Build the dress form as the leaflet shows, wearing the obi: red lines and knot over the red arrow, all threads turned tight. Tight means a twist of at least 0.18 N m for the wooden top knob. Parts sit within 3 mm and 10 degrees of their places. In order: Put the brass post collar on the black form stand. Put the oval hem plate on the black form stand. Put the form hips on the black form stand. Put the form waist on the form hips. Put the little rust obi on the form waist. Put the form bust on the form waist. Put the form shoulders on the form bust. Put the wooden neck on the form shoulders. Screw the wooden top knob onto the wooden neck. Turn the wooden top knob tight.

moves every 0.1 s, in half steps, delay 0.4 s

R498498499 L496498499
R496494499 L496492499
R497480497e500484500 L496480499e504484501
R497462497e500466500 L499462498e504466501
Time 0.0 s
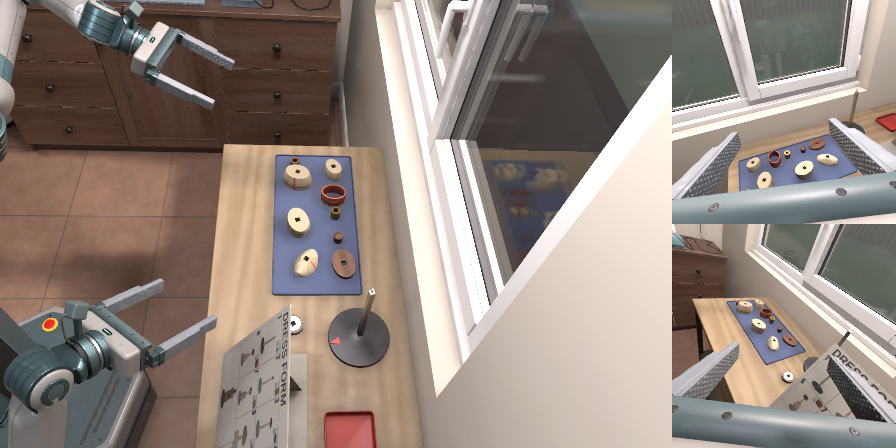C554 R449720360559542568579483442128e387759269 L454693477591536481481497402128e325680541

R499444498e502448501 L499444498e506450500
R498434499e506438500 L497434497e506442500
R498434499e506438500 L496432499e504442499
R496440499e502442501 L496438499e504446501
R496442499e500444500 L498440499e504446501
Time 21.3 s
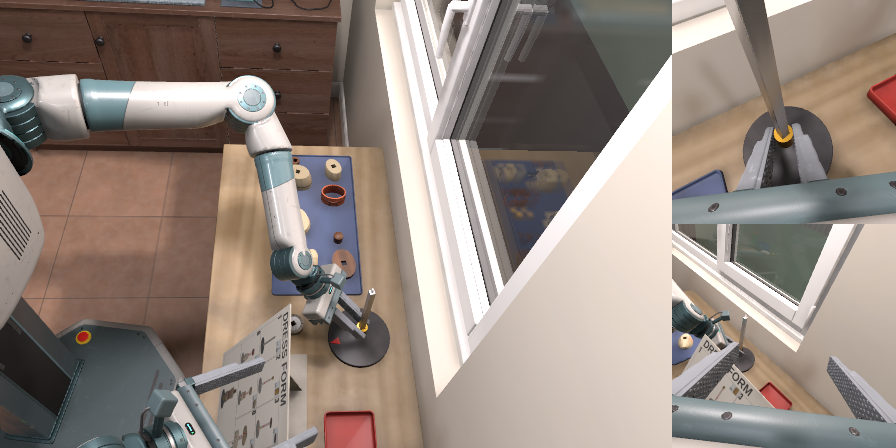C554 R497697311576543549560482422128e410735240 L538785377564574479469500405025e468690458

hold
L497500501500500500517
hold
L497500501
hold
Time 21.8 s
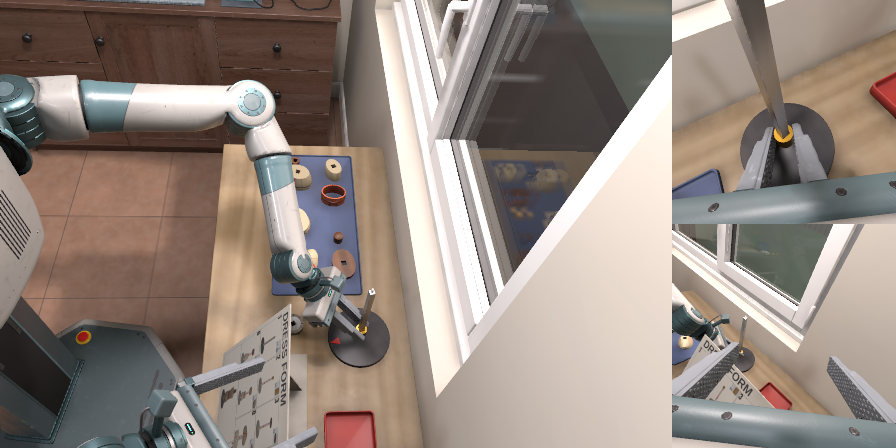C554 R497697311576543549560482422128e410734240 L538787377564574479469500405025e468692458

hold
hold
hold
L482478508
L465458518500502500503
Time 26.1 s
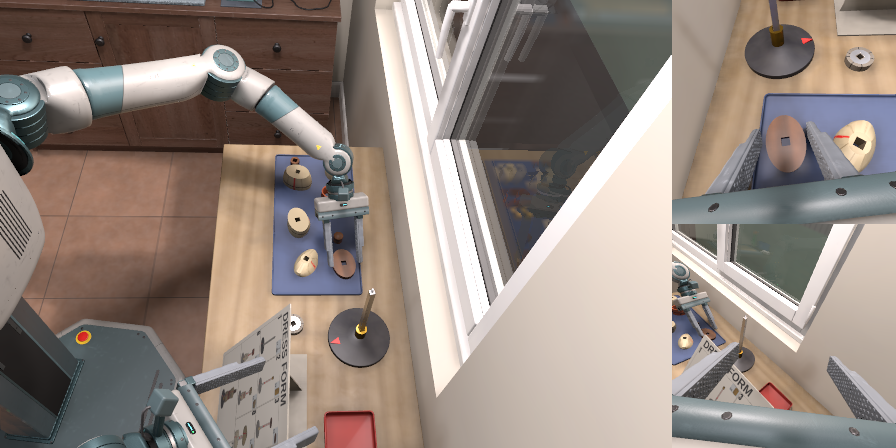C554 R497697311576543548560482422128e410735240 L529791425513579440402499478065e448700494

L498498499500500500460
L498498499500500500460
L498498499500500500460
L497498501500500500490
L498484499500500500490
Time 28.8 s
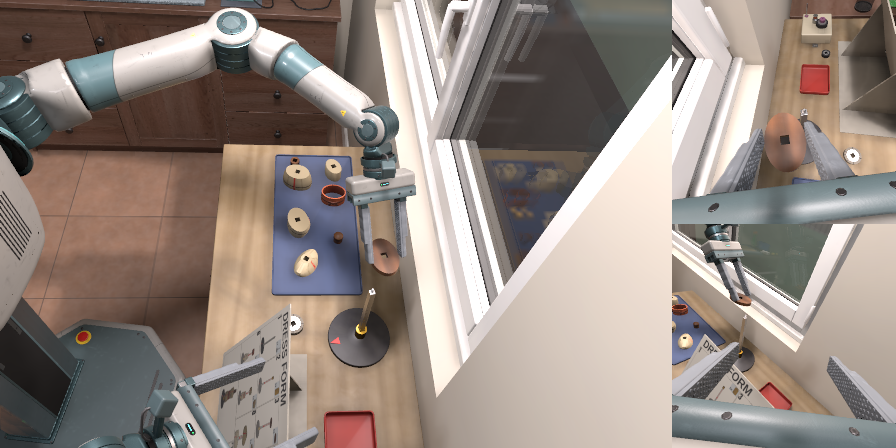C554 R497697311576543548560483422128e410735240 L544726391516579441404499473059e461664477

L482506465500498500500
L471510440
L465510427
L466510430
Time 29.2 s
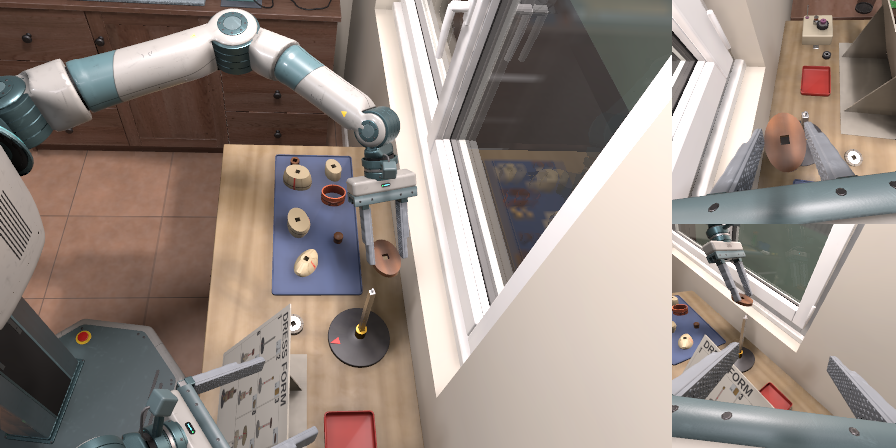C554 R497697311576543548560482422128e410735240 L544726390517579441404500473059e461664477

L473508445
L483514467
L491522485
L495532496
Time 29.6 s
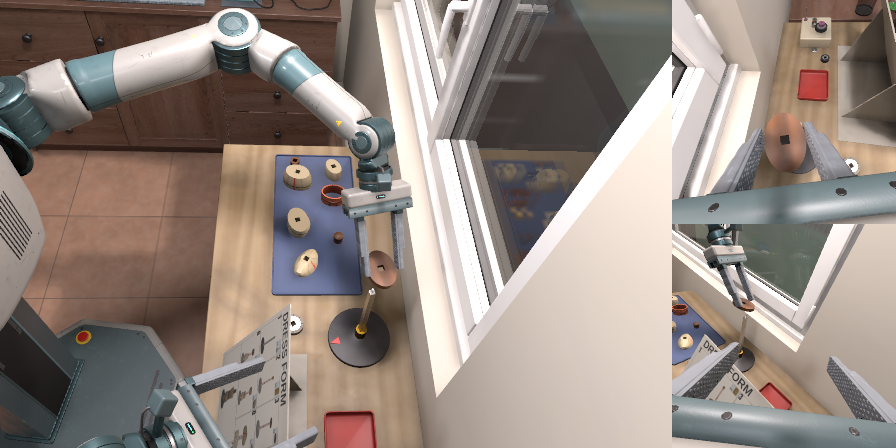C554 R497697311576543548560482422128e410735240 L540728380517579442404500472059e463662473

L497538501
L497546501
L497556501
L497578501e510544487
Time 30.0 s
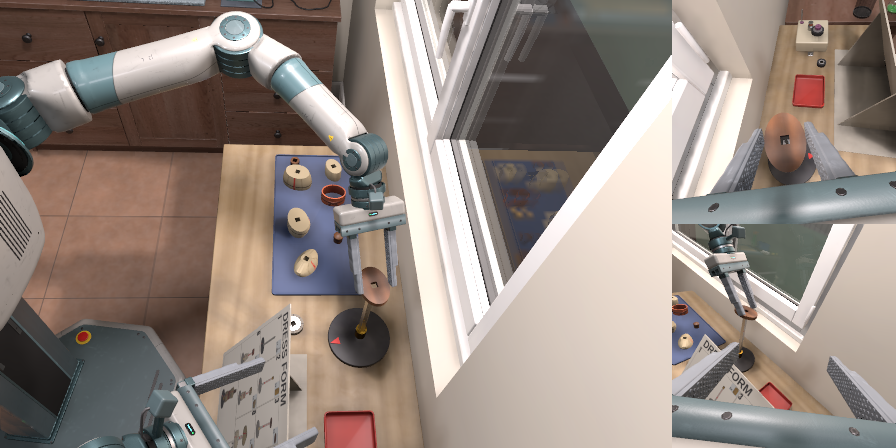C554 R497697311576543549560482422128e410735240 L538732375517579441404500472059e464663471

L497602501
L497618501
L497626501
L497628501
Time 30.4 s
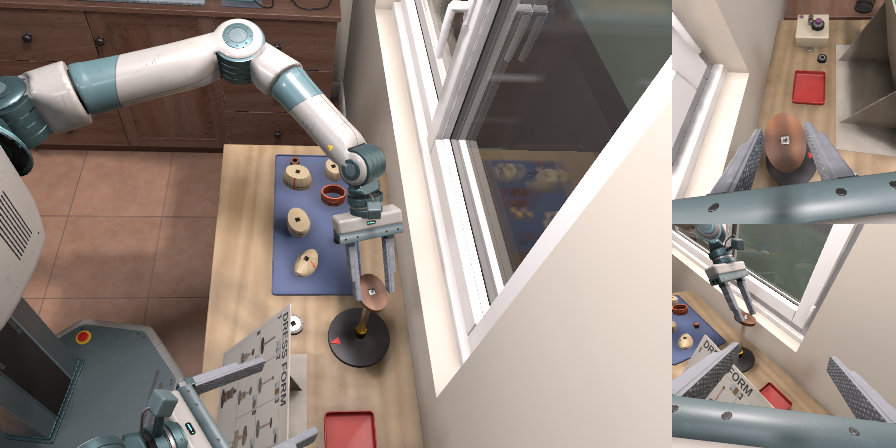C554 R497697311576543549560482422128e410735240 L538739375517579441404500472059e464668471

L497624501
L497608501
L497588501
L497564501
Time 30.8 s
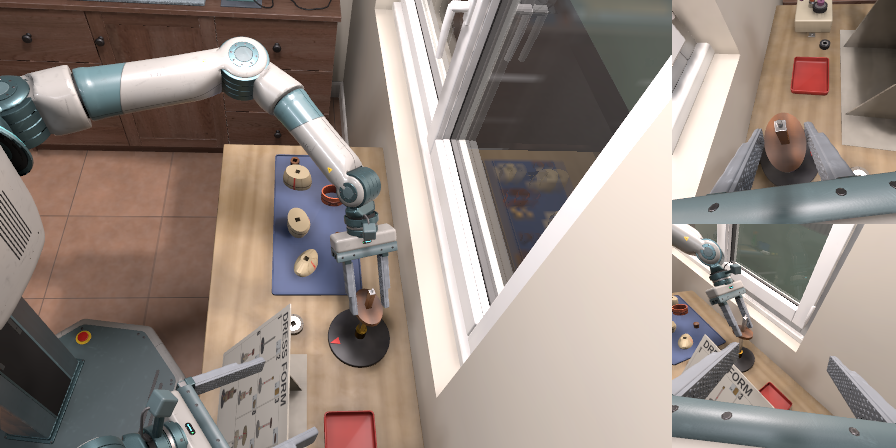C554 R497697311576543548560482422128e410735240 L538758376517579441404499472059e465680469

L497544501
L497526501
hold
hold
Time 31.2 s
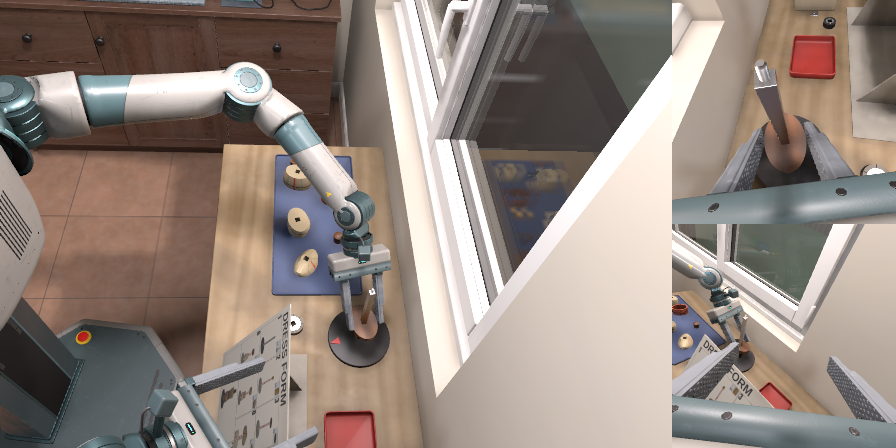C554 R497697311576543548560482422128e410735240 L538777375517579441404499472059e466691466

hold
hold
L497500501500500500517
hold
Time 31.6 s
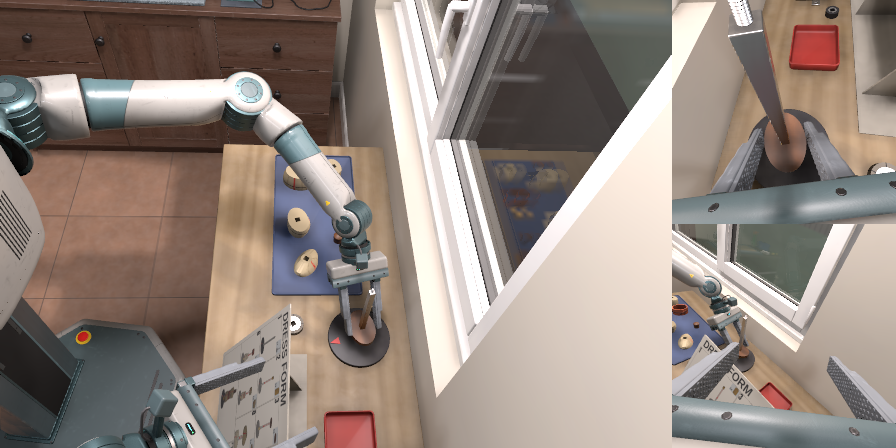C554 R497697311576543549560482422128e410735240 L538780375517579441404500472059e465693465

hold
hold
hold
hold
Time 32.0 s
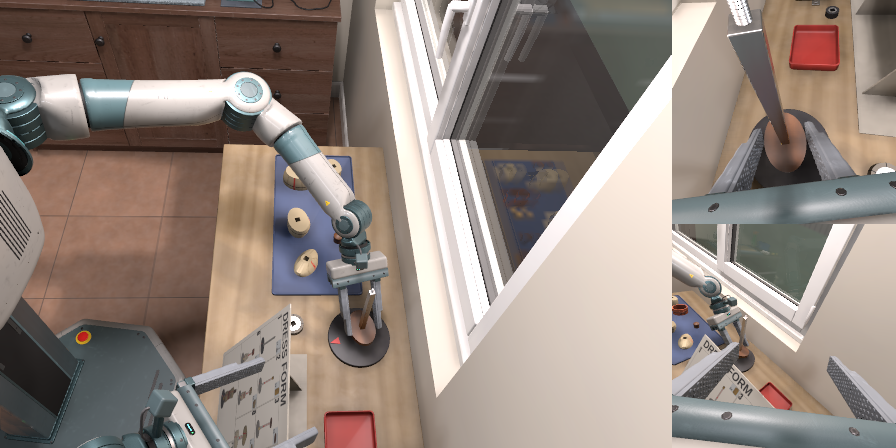C554 R497697311576543549560482422128e410735240 L538780376517579441404500472076e465693465

L497498501
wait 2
L493478517
L487456536e493466534
L478442569500494500500
L468444597502486501500
L459464620502476501500
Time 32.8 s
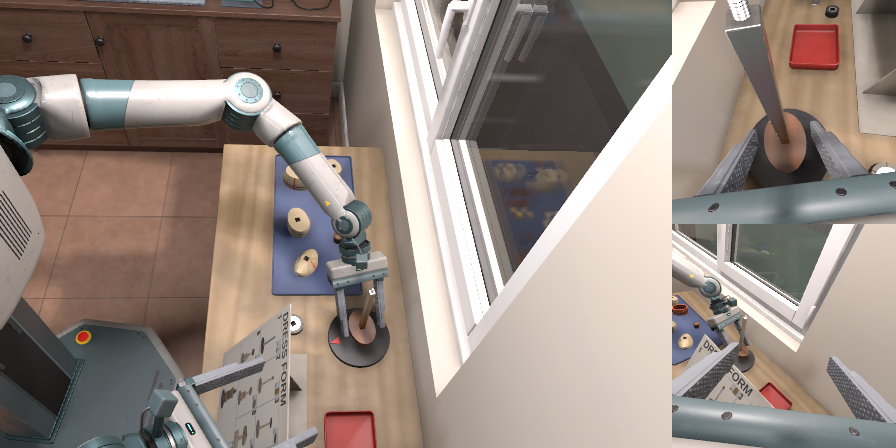C554 R497697311576543549560483422128e410735240 L538779377517579441404500472076e465693466

L453484630502470501500
L451498635501468503500
L448504636501466503500
L448506636503466503500e433472594
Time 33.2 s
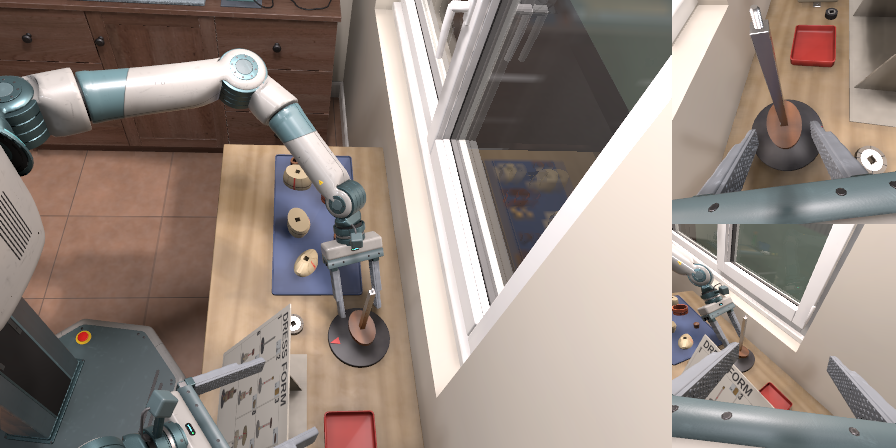C554 R497697311576543549560482422128e410735240 L534771389521580443406500466076e461683479

L448506636503464503500e423492598
L448506636503464503500e417506596
L448506636501464503500e408518596
Re505502504 L449506639502464501500e405518588
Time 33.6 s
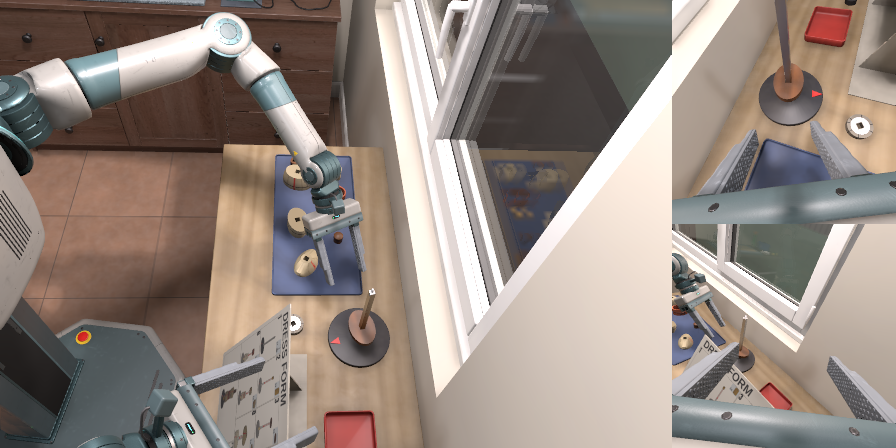C554 R497697311576543549560482422128e410735240 L526772411531580449414500449076e450675496

L449508639504464502500
L447508638504464502500
L448508636503466503497
L447508638501466503500
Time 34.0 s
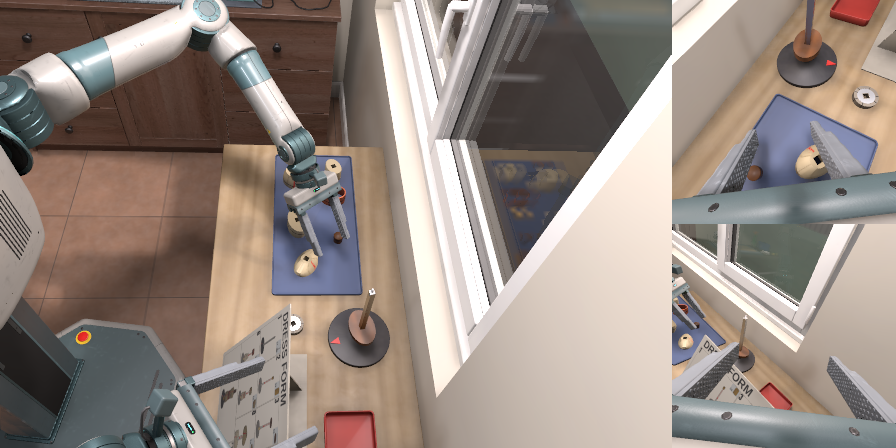C554 R497697311576543549560482422128e410735240 L518773433539581457426500432076e435677512

L449506639501464503500e401502556
L447506638501464503500
L448506636503464503500
L446508636503464503500
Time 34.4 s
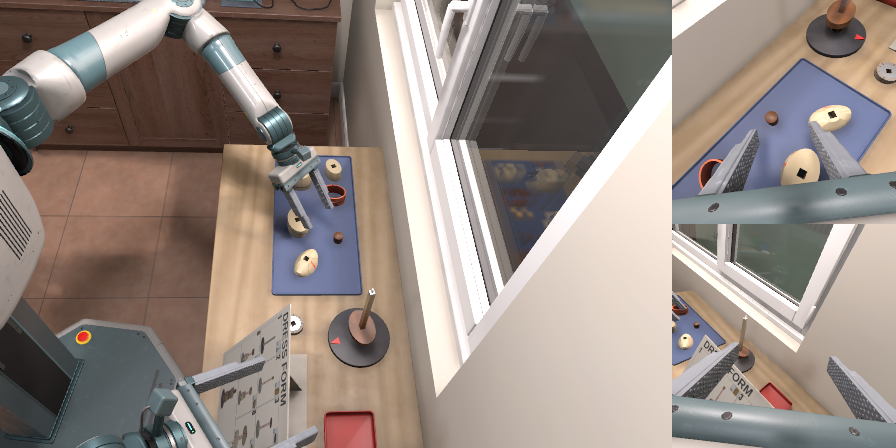C554 R497697311576543549560482422128e410735240 L509775455546582466441500419073e418679523

L447508634501466503500
L454506617501470503500
L464502593502476501500
L476500557502484501500
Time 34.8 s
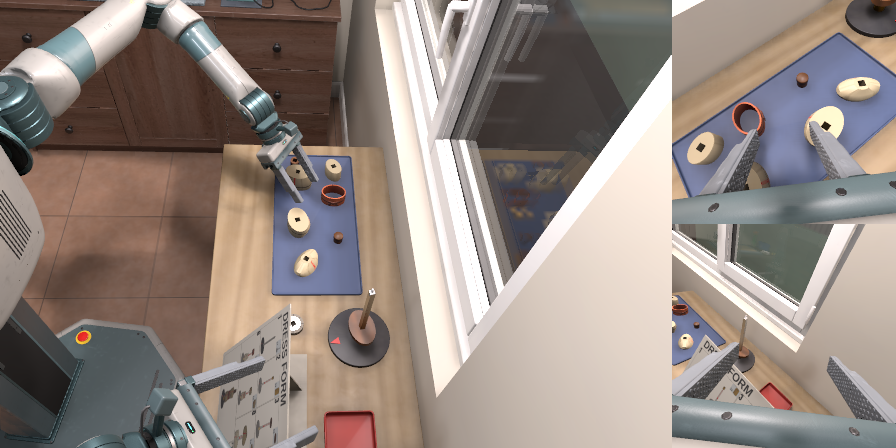C554 R497697312576543549560482422128e410735240 L500776480551583478461500408073e402679531

hold
hold
hold
hold
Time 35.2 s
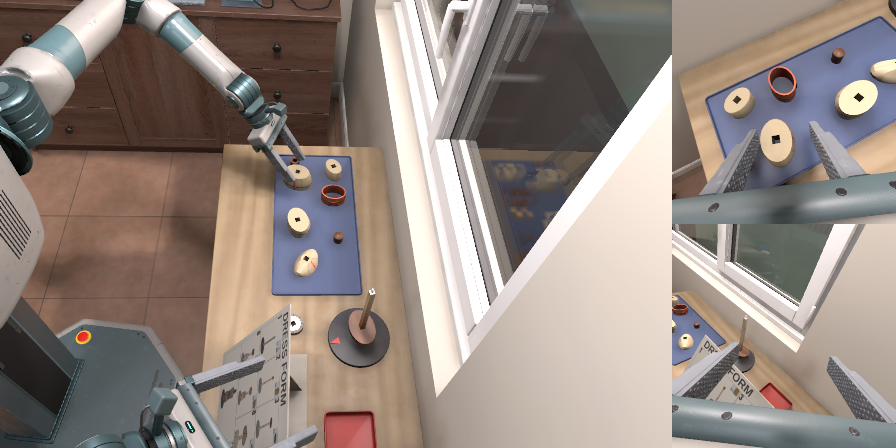C554 R497697312576543548560482422128e410735240 L494777495553584485473500404073e390680534

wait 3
L499496497
hold
hold
L510514498500502500500
L520534498
L520556498
L513568499500502500500
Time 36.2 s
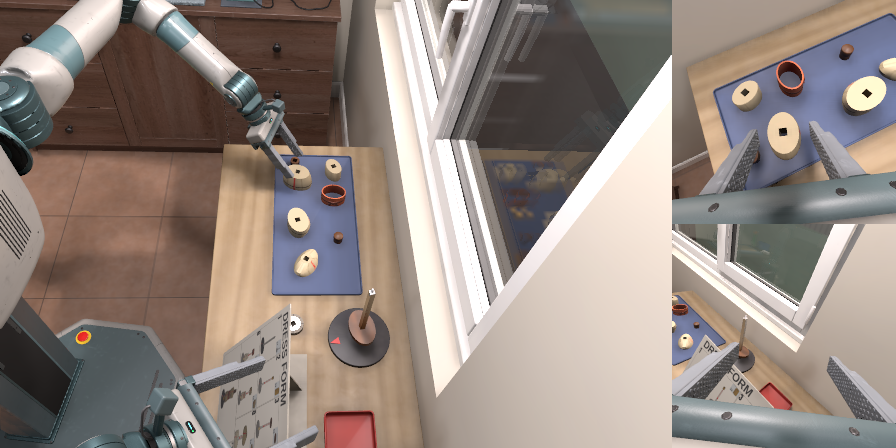C554 R497697312576543548560482422128e410735240 L494777495552584486473500404073e389680535

L503568499
L498556499
L496536498
hold
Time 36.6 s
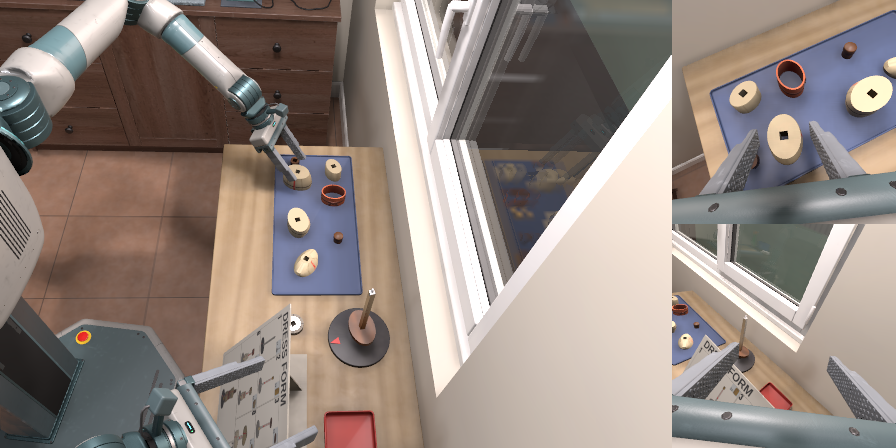C554 R497697311576543548560482422128e410735240 L497785495552584485472500404073e395682533

hold
hold
hold
L498498499500500500460
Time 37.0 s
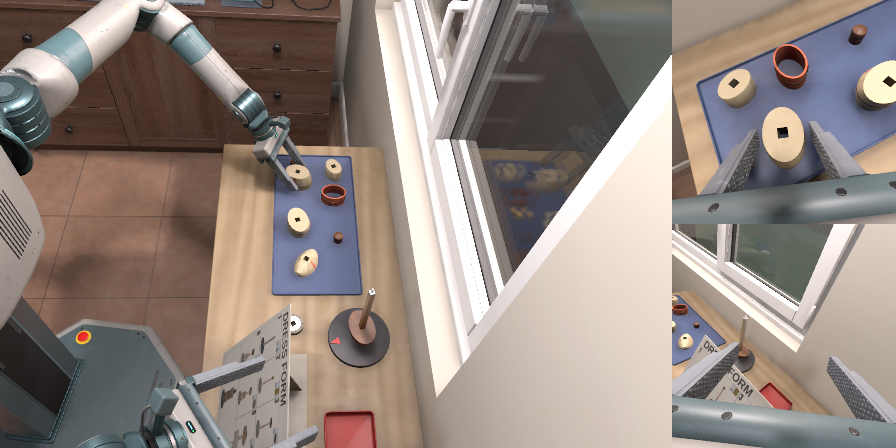C554 R497697312576543548560482422128e410735240 L497792495552584484472500404073e399684532

L498498499500500500460
L498498499500500500460
L498498499500500500490
L499482497500500500490
